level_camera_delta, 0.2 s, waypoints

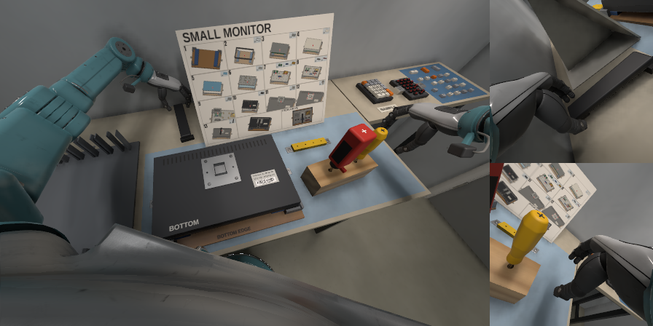R 402 352 305, -3 98 17, -17 -18 97, 66, tips 15 6 125, 21 87 125, 4 87 126. L -261 448 544, -1 100 0, -93 -1 -36, 54, tips 15 -13 125, 21 -82 126, 4 -82 125. Base. Head 16 58. Camera 477, 0 85 53, 100 0 0

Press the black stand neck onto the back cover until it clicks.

R500500500500500500501t500500500i500501500m500500500 L500505500500501499499t500499500i500502500m500501500 B500500500
